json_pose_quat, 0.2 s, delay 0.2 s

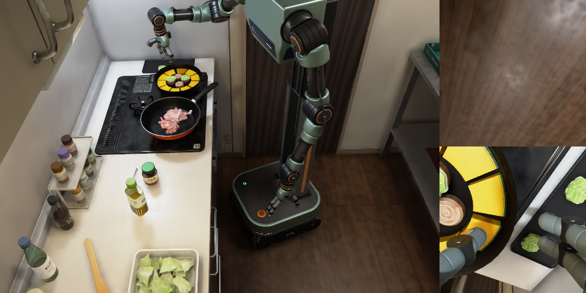R 417 -489 995, -11 -7 -99, 22 -97 5, 46, tips 0 -32 145, 12 31 147, -12 31 147. L 140 316 555, 10 9 -99, -99 4 -9, 126, tips 0 75 145, 12 -74 147, -12 -74 147. Base. Camera 735 1207 2063, -22 -66 -72, -93 36 -5
{"right": {"position": [0.417, -0.489, 0.995], "rotation": [0.030, 0.992, 0.111, -0.056], "gripper": 0.046, "thumb": [0.000, -0.032, 0.145], "index": [0.012, 0.031, 0.147], "middle": [-0.012, 0.031, 0.147]}, "left": {"position": [0.140, 0.316, 0.555], "rotation": [0.068, -0.694, 0.716, 0.000], "gripper": 0.126, "thumb": [0.000, 0.075, 0.145], "index": [0.012, -0.074, 0.147], "middle": [-0.012, -0.074, 0.147]}, "base": [0.000, 0.000, 0.000]}

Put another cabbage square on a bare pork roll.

{"right": {"position": [0.431, -0.587, 0.959], "rotation": [0.012, 0.938, 0.345, -0.037], "thumb": [0.000, -0.033, 0.145], "middle": [-0.012, 0.030, 0.147]}}
